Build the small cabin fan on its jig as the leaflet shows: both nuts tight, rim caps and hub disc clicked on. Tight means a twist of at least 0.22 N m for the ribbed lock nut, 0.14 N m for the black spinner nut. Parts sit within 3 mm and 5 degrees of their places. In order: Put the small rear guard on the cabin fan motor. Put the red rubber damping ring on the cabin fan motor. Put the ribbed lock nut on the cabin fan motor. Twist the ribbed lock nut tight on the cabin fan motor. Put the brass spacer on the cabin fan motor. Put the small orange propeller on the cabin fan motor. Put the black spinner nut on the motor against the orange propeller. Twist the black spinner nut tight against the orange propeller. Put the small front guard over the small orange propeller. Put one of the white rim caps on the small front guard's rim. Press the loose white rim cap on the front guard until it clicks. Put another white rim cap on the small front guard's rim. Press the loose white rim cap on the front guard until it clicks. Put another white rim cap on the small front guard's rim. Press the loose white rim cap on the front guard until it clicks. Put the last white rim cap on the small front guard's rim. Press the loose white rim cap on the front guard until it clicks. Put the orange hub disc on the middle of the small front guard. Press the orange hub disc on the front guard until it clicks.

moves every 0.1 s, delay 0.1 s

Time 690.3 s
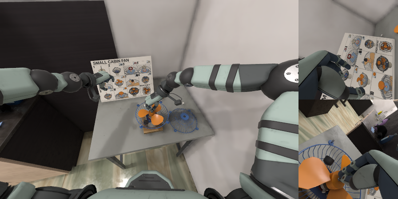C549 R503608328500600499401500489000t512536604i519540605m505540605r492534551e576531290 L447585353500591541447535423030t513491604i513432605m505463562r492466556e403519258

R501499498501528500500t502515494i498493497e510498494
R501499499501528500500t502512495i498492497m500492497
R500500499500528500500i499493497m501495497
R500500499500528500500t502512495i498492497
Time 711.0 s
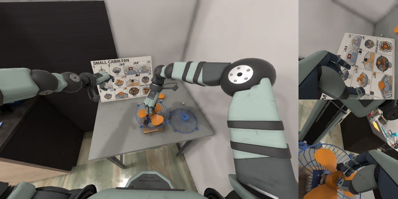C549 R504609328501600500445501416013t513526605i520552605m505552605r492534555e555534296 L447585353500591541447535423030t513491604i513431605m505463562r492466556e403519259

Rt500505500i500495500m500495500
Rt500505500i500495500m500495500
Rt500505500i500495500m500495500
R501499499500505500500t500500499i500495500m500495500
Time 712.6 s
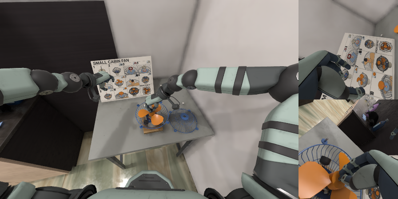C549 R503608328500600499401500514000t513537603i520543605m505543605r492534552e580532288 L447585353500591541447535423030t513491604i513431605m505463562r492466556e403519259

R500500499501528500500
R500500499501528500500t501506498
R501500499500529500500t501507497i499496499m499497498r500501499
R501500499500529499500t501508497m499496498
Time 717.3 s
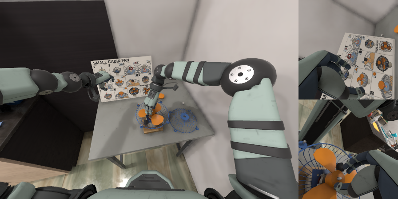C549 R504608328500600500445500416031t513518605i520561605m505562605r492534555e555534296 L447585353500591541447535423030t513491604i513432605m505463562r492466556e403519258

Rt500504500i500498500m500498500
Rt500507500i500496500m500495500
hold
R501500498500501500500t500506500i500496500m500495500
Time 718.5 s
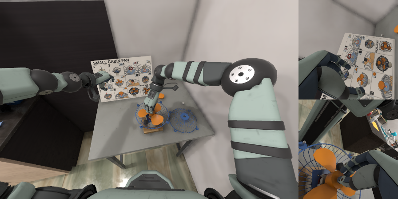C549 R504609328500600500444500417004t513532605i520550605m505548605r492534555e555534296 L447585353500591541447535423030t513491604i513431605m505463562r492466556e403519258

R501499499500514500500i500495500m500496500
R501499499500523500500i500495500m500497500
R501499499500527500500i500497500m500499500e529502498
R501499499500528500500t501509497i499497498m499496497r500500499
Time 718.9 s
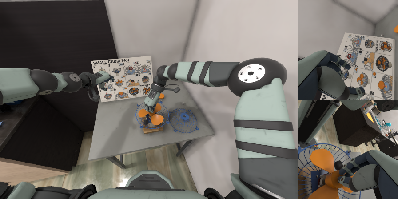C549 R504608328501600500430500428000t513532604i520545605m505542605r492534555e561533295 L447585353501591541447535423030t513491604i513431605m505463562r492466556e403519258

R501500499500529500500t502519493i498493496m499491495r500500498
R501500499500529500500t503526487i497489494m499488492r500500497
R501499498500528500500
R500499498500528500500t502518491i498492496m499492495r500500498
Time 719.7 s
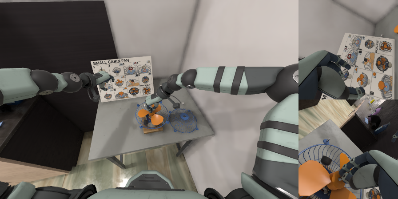C549 R504609328500600499400500504000t513540602i520544605m504538603r492534551e579533289 L447585353500591541447535423030t513491604i513431605m505463562r492466556e403519259

R501499499500529500500t502513493i498491496
R500499499500528500500t501515493i497490496m499494497e500496496
R500499499500528500500t501516492r500501499
R500500499500528500500t501517491i497489495m499493496
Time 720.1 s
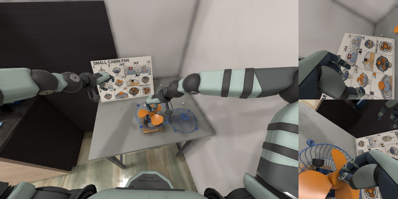C549 R504608328500600500410500544000t514540602i520544605m505537602r492535549e581531287 L447585353500591541447535423030t513491604i513432605m505463562r492466556e403519259

R500500499500528499500i498488495
R500500499500529499500t503517490i498487494r499500499
R500499499500529500500t503518490m500493496
R500500499500529500500r500501499
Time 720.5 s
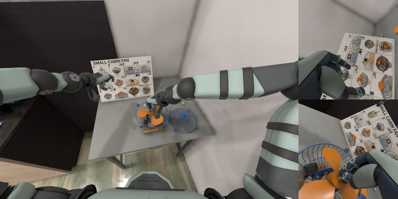C549 R504608328500600500436501577000t514542601i521544605m504535601r492536548e575526285 L447585353500591541447535423030t513491604i513431605m505463562r492466556e403519259

R500500499500528500500m500497498
R500500498500528500500
R501499499500529499500t502513492i496492496e465493500
R501499499500525499500
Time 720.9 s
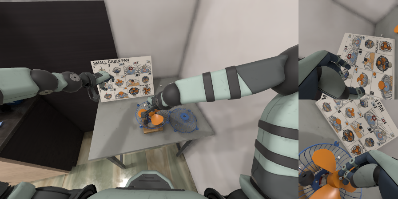C549 R504608328500600499477500597000t513547599i521540603m504533600r492537547e559520284 L447585353500591541447535423030t513491604i513431605m505463562r492466556e403519259

R501499499501514500500t503512493
Rt503512493i497491496
hold
hold
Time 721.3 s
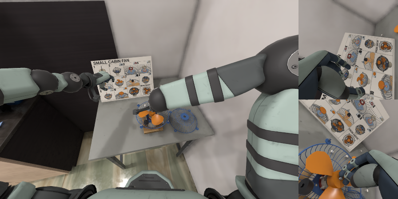C549 R504608329500600500495500600000t512547599i518541604m504532599r492537547e554520284 L447585353500591541447535423030t513491604i513431605m505463562r492466556e403519259

hold
R499502498499499500500i500490495
R498504498t504505496i501495497m500503501r500499501
Rt502489503i502507501m500515505r500498505
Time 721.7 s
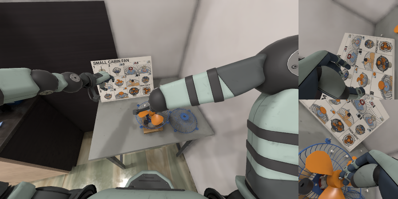C549 R503609329500600500495500600000t511547599i517541604m504532599r492537547e554520284 L447585353500591541447535423030t513491604i513431605m505463562r492466556e403519259

R500500499500498500500t502477505i502517502m500524506
R501499499500488501500t501471506i501515502m501528507r500498506
R501500499500476501500t500471506i501512501r500499504
R502501498500462501500i500509500m501518504r500499503
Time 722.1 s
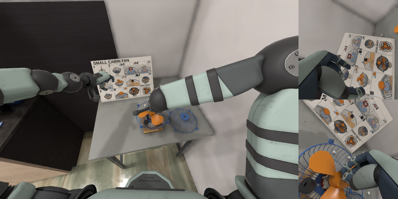C549 R503609329500600499487500599000t514535602i520552605m504545601r492534552e557520285 L447585353501591541447535423030t513491604i513432605m505463562r492466556e403519259

R502500499500451501500i500506500m501505500r500500502
R502499499500445501500m500501500e551526506
R501498499500443501500
R501498499500443501500
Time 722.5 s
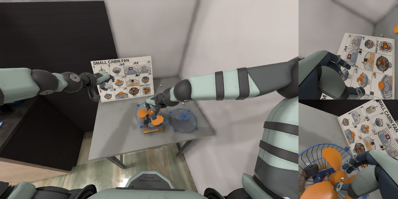C549 R503610328501600499430501571031t513518604i520561605m505561605r492534555e576527286 L447585353500591541447535423030t513491604i513431605m505463562r492466556e402519259

R500499499500442501500
R501499499500442501500
R501499499500443502500
R501499498500443501500
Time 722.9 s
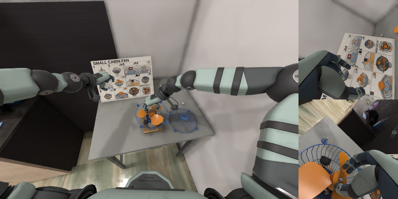C549 R503610328501600499400501495031t513517604i520561605m505561605r492534556e577534291 L447585353500591541447535423030t513491604i513432605m505463562r492466556e402519259

R501500498500444501500
R500499498500453501500
R501500498500465500500
R502500498500481500500
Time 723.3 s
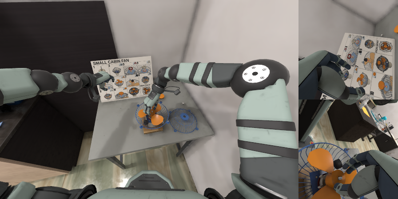C549 R503610328500600500432500426031t513517604i520561605m505561605r492534556e560535296 L447585353500591541447535423030t513491604i513431605m505463562r492466556e403519258

R502499498500493500500
hold
hold
R502499499500501499500t500501500i500499500m500498500
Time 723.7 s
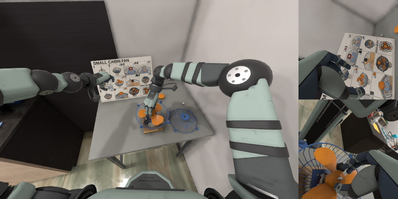C549 R503610328500600500446500416031t513517604i520561605m505561605r492534556e554535296 L447585353500591541447535423030t513491604i513431605m505463562r492466556e403519259

R502498499500502499500t500505500i500496500m500495500
R502498499m500495500
Ri500495500m500495500
Rt500504500i500495500m500495500
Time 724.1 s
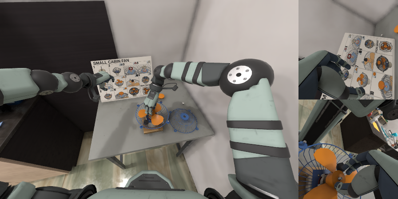C549 R504609328501600499445500416025t513520604i520558605m505557605r492534556e555535296 L447585353500591541447535423030t513491604i513431605m505463562r492466556e403519259

R501499499m500495500
Rt500503500i500495500m500495500
Rt500503500i500495500m500495500
Rt500504500i500495500m500495500
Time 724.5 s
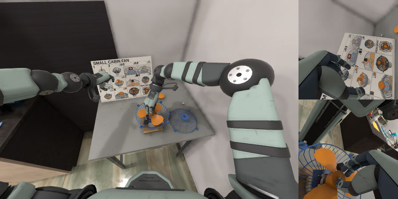C549 R504609328501600499445500417016t513524604i520553605m505552605r492534556e555535296 L447585353500591541447535423030t513491604i513431605m505463562r492466556e403519259

Rt500504500i500495500m500494500
Rt500504500i500495500m500494500
R501500499500506500500t500504500i500495500m500495500
R501499499500517500500t500504501i500495500
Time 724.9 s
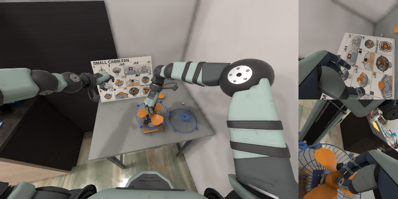C549 R504609328501600499444500417004t513529604i520546606m505544606r492534556e556534296 L447585353500591541447535423030t513491604i513431605m505463562r492466556e403519259

R501499499501525501500t500504500
R502499498501528500500t500505500e531502497
R501499498500528500500t500504499i499498499m500498499
R500499499500528500500t501508497i499496498m500496498r500500499
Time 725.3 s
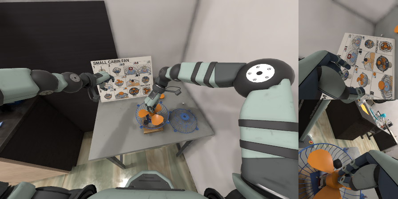C549 R504609328501600500422501438000t513532605i520542606m505542606r492534556e565534295 L447585353500591541447535423030t513491604i513431605m505463562r492466556e403519259

R500500499500528500500r500500498
R500500499500529500500i499496499m500495498
R501500499500529500500t500508498r500500498
R501499499500528500500t501509497i499495498m499495497r500500498
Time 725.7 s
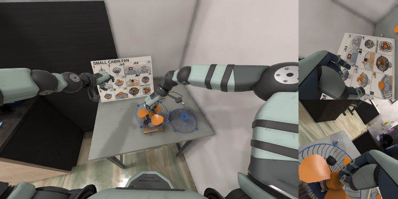C549 R504609328501600499403501475000t513534604i520541605m505541605r492534554e575535292 L447585353500591541447535423030t513491604i513431605m505463562r492466556e403519259

R501500498500528500500t501510497m499494497
R501500498500528500500t501510496i498495498r500501498
R501500498500528500500t501512496m499495497
R501500498500528499500t501512495i498494497m499492496
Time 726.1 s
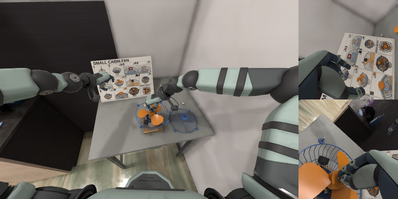C549 R504609328500600499401500517000t513535604i520540605m506541606r492534552e581533289 L447585353500591541447535423030t513491604i513431605m505463562r492466556e403519259

R501500498500528499500t502513495i498492497r500500499
R500500498500528500500t502513494i498493497m499493496
R500500497500528500500t502514494i497493497m499492495r500500499
R500500498500528499500m499493495e484491500
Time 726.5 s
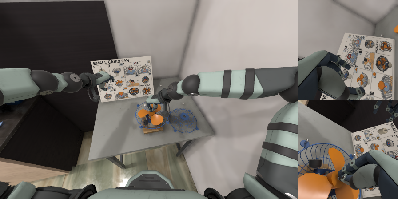C549 R504609328500600499420500560000t512537603i520540605m505540605r492535551e579529286 L447585353500591541447535423030t513491604i513431605m505463562r492466556e403519259

R499500499500528499500t503517493i498493497m499492495r500501499
R498500497500528500500t502514494i498494497m498493496
R499500497500529500500t502517492i498493496m498492495
R499501497500529500500t502515494i498495498m498493496
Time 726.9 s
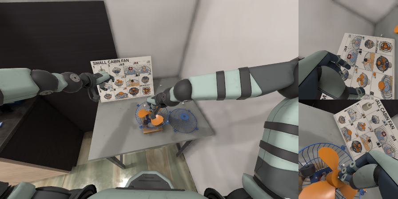C549 R504609329500600500446500584000t512537604i520539604m506541605r492535550e572525285 L447585353500591541447535423030t513491604i513431605m505463562r492466556e402519259

R498501497499528499500t502517493i498494497m497492495
R499500497499528499500t502515494
R500500499500523500500t504519490i497491496m500490494r500500499
Rt504519489i496488494m502489494
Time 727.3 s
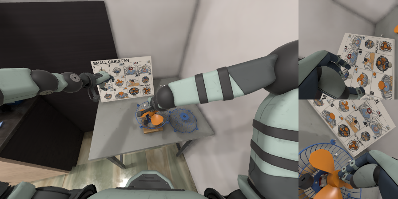C549 R504609328500600500485500599000t512540603i520540605m502539604r492536549e558520285 L447585353500591541447535423030t513491604i513431605m505463562r492466556e403519259

R501500500500503500500t503515492i496490496m501491496r500500499
Rt501506497i497496498m501498498
Rt502510495i498493496m500500499
Rt503508496i499495497m500503501r500500501
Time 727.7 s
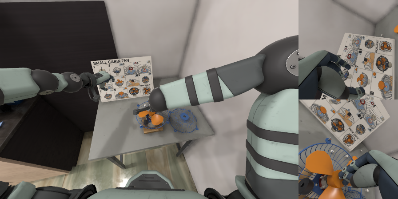C549 R504609329500600500495500600000t512543601i519539605m504532600r492536548e554520284 L447585353500591541447535423030t513491604i513431605m505463562r492466556e403519259

Rt501494501i501508502m501512504r500499503
Rt501479504i502516502m501522506r500499505
Rt501476504i501517501m501526505r500499505
Rt500476505r500499504
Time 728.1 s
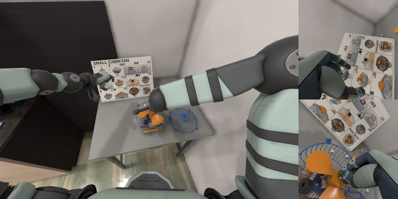C549 R504609329500600500495500600000t513544600i520544605m504536599r492535551e554520284 L447585353500591541447535423030t513491604i513431605m505463562r492466556e403519259

Rt499484502i499510500m500513502
Rm500505501
hold
hold
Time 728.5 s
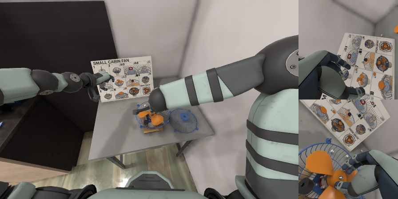C549 R504609329500600500495500600029t513519605i520560606m505560605r492534555e554520284 L447585353500591541447535423030t513491604i513432605m505463562r492466556e403519259

hold
hold
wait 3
R501500499500494500500
R501500499500483500500
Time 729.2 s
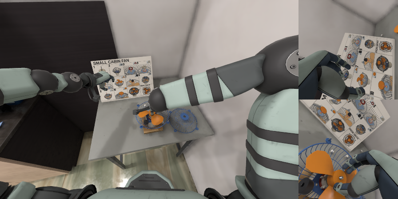C549 R504609329500600500494500600031t513517605i520561606m505561605r492534555e554520284 L447585353500591541447535423030t513491604i513431605m505463562r492466556e403519259

R501500499500468501500e542512505
R502499499500456501500
R502499499500448501500
R501499499500444501500
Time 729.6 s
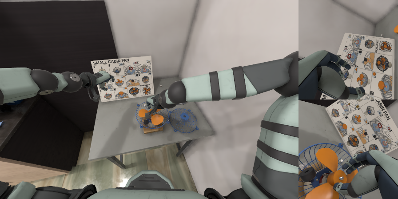C549 R504609328501600499446501584031t513517605i520561606m505561605r492534555e569524285 L447585353500591541447535423030t513491604i513431605m505463562r492466556e403519259

R501499499500442501500e528525508
R501499499500442501500
R500499499500442501500
R500499498500442501500
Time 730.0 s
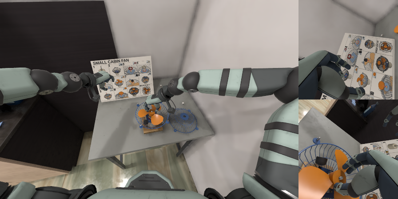C549 R504609328501600499401501517031t513517605i520561606m505561605r492534555e581533288 L446585353500591541447535423030t513491604i513431605m505463562r492466556e402519259

R501499498500443501500
R501500498500443500500
R501499498500448500500
R501499498499459500500
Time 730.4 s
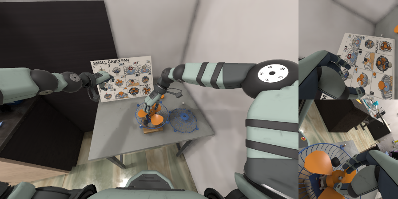C549 R504609328501600500421501438031t513517605i520561606m505561605r492534555e567534294 L447585353500591541447535423030t513491604i513431605m505463562r492466556e403519258

R501499498499473500500
R501500498500487500500
R502500498
hold
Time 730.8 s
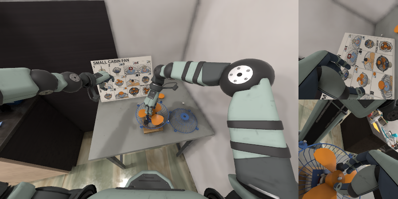C549 R504609328501600500446500416031t513517605i520561606m505561605r492534555e555534296 L447585353500591541447535423030t513491604i513431605m505463562r492466556e403519258

hold
hold
R500500499500499500500
R501501500500498500500t500497500i500503500m500503500
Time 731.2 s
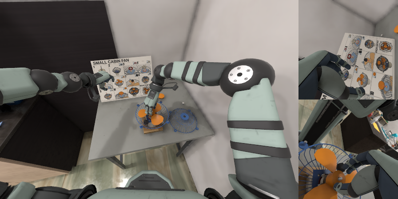C549 R504609328501600500446500416031t513517605i520561606m505561605r492534555e555534296 L447585353500591541447535423030t513491604i513431605m505463562r492466556e403519258

R501501500500497500500t500493500i500507500m500507500
R501501500500497500500t500491500i500509500m500509500
R501501499500497500500m500507500
R501501499500497501500
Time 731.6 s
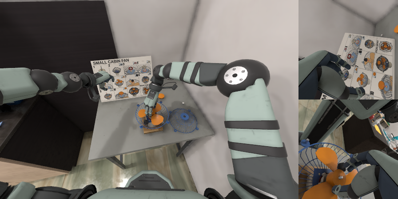C549 R504609328501600500449500414045t513511605i520568606m505568605r492534555e553535296 L447585353500591541447535423030t513491604i513431605m505463562r492466556e403519258

R501501500
R501501500500498500500
hold
hold
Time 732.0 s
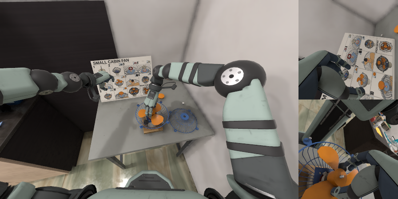C549 R504610329501600499452500412050t513508605i520570606m505570605r492534555e552536297 L447585353500591541447535423030t513491604i513431605m505463562r492466556e403519258

hold
hold
hold
R502499499
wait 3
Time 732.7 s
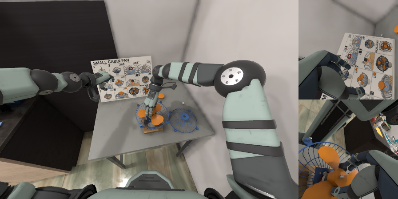C549 R504610329501600499452500412050t513508605i520570606m505571605r492534555e552536297 L447585353500591541447535423030t513491604i513431605m505463562r492466556e403519258

hold
R501502499
R501504499
R501505498
R501504498
R501504499
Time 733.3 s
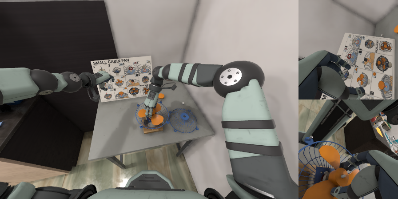C549 R504611329501600499452500412050t513508605i520570606m505571605r492534555e552536297 L447585353500591541447535423030t513491604i513431605m505463562r492466556e403519258

R501503499
R501499499
hold
hold
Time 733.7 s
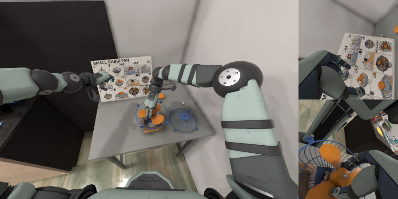C549 R504612329501600500452500412050t513508605i520570606m505571605r492534555e552536297 L447585353500591541447535423030t513491604i513431605m505463562r492466556e403519259

hold
hold
hold
Rm500499500
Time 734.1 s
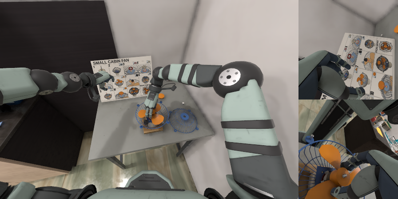C549 R504612329501600499452500412050t513508605i520570606m505571605r492534555e552536297 L447585353500591541447535423030t513491604i513431605m505463562r492466556e403519258

Rt500503500i500497500m500495500
hold
Rt500503500i500497500m500495500
Rt500504500i500495500m500495500
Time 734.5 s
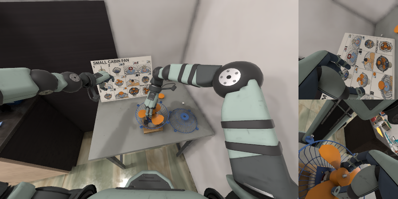C549 R504612329501600499452500412045t513510605i520568606m505566605r492534555e552536297 L447585353500591541447535423030t513491604i513431605m505463562r492466556e403519258

Rm500495500
Rt500504500i500494500m500495500
Rt500504500i500493500m500495500
Rt499505500i500493500m500494500
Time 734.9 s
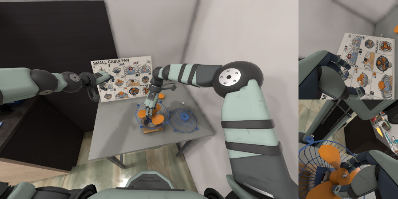C549 R504612329501600499452500412037t513512605i520562606m505561606r492534555e552536297 L447585353500591541447535423030t513491604i513431605m505463562r492466556e403519259

Rt499505499i500493499m500500499
Rt499506499i500499499
Rt500502499i500497499m500497499
Rt501508499i499493499m500493499r500500499
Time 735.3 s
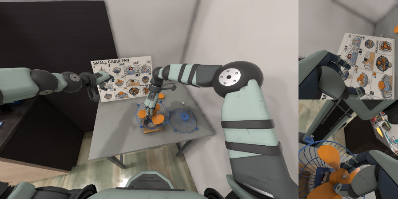C549 R504612329501600499452500412031t513517605i520560606m505561605r492534555e552536297 L447585353500591541447535423030t513491604i513431605m505463562r492466556e403519259

Rt501513498i499489498m500489498r500500498
Rt501517496i498488497m499489496
Rm499490497r500500498
Rr500500498
